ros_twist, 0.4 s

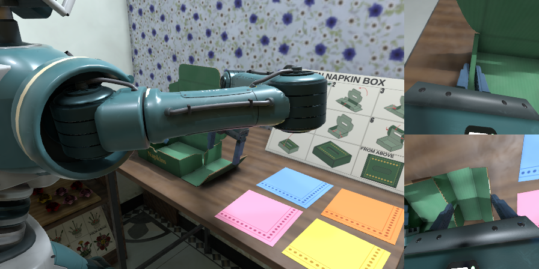R 455 -147 69, 0 18 -98, -2 -98 -18, 87. L 457 130 33, 76 6 -64, -4 -99 -14, 14. Base. Camera -130 -625 421, 67 64 -37, 69 -73 -1

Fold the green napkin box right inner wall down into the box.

right_twist: {linear: {x: -0.004, y: -0.074, z: -0.072}, angular: {x: -0.23, y: -0.01, z: 0.00}}
right_gripper: {position: 0.086}
left_twist: {linear: {x: 0.000, y: 0.000, z: 0.000}, angular: {x: 0.00, y: 0.00, z: 0.00}}
left_gripper: {position: 0.011}
cmd_vel: {linear: {x: 0.000, y: 0.000}, angular: {z: 0.000}}
